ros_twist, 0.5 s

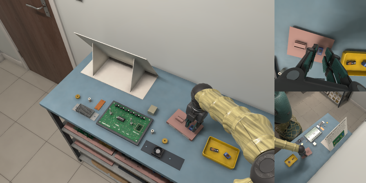R 695 -419 56, 0 -1 -100, -51 -86 1, 26. Base. Camera 129 -306 997, 59 15 -79, 22 -98 -3

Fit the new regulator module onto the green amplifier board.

twist: {linear: {x: 0.001, y: 0.000, z: -0.034}, angular: {x: 0.00, y: 0.00, z: 0.00}}
gripper: {position: 0.026}
cmd_vel: {linear: {x: 0.000, y: 0.000}, angular: {z: 0.000}}
